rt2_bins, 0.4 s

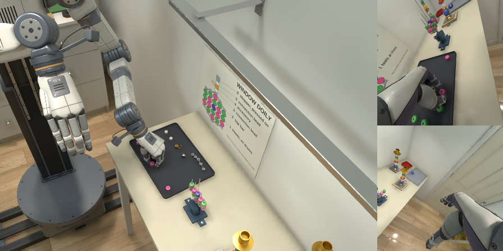R 618 91 494, 0 0 -100, 100 0 0, 96, tips 15 -12 123, 21 106 124, 4 106 125, -13 107 122, -28 104 102. L 461 335 20, 0 0 -100, -81 -58 0, 4, tips 15 -32 124, 16 -59 125, 6 -43 71, -10 -40 63, -21 -39 57. Camera 1181 33 1095, -57 35 -74, 47 88 6

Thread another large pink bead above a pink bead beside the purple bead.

0 128 128 128 128 128 128 0 128 128 128 128 128 128 128 128 128 128 128 128 128 128 128 142 131 160 128 128 131 255 128 128 128 128 128 128 128 128 125 128 128 125 128 128 125
